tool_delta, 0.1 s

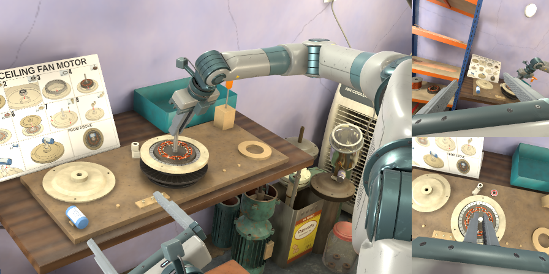R -9 755 1391, -30 89 34, 75 0 66, 12. L -74 613 775, -54 8 84, 74 -43 51, 128. Base. Camera 920, 5 48 87, 100 -10 0

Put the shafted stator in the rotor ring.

R497500504500500500488 L500501499500500500500
